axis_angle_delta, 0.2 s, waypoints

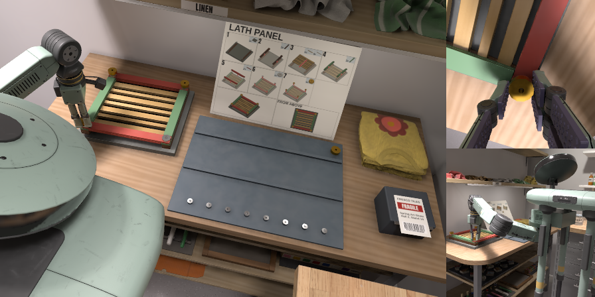R 568 239 879, 0 1 -100, -89 -46 0, 27. Base. Camera -45 -306 1682, 62 12 -77, 28 -96 8

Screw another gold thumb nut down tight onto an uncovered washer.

position: 0.0 -0.1 0.0; rotation: -0.02 0.00 -1.00 28.6; gripper: 1.8
base: 0.0 0.0 0.0
